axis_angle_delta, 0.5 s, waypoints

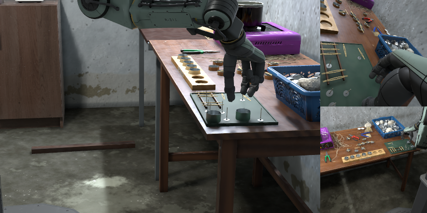R 616 -287 71, 0 1 -100, 83 56 1, 51, tips 19 21 149, 31 91 150, 8 91 150, -13 49 80. Camera 128 -1586 480, 19 93 -31, 98 -20 1

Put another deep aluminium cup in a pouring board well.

position: 0.1 -3.3 -0.4; rotation: -0.93 0.30 -0.22 0.2; thumb: 0.0 0.0 0.0; index: 0.0 0.0 0.0; middle: 0.0 0.0 0.0; ring: 0.0 0.0 0.0
